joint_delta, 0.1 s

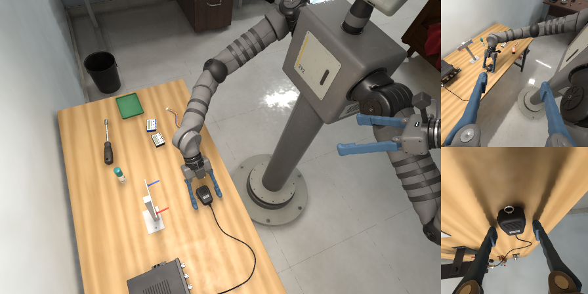R joints 59 4 -69 64 -121 75 -67, 568 166 27, -4 60 -80, -100 -7 0, 85. L joints 3 67 71 142 -84 125 -45, 217 292 434, 40 -64 -65, -89 -44 -11, 124. Camera 719 489 986, -26 -45 -85, -91 42 6

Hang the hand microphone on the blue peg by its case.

R500500500500500500500460
